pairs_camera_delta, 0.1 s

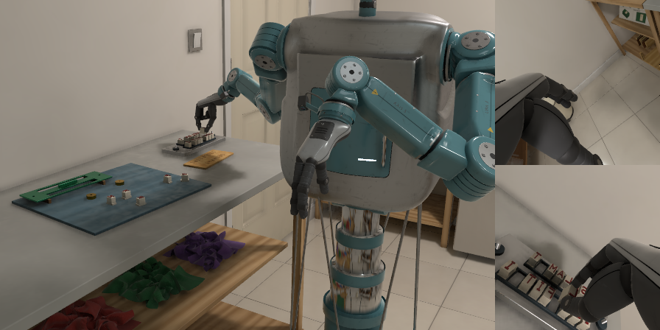R -157 -133 2009, -18 95 26, -84 -28 46, 6, tips 15 32 124, 15 61 125, 7 45 62. L 113 58 992, 0 95 31, 49 -27 83, 96, tips 15 12 123, 21 -106 124, 4 -106 125. Base. Camera 1406, 0 -95 -31

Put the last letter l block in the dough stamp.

R: position x=+0 y=+1 z=+0 rotation rx=+0.0 ry=-0.1 rz=+0.3 grip=-6 thumb thumb_x=+1 thumb_y=+13 thumb_z=-4 index index_x=+2 index_y=-12 index_z=-4 middle middle_x=+0 middle_y=+0 middle_z=+0 | L: position x=+0 y=+0 z=+0 | base forward=+0 left=+0 turn_left=+0.0
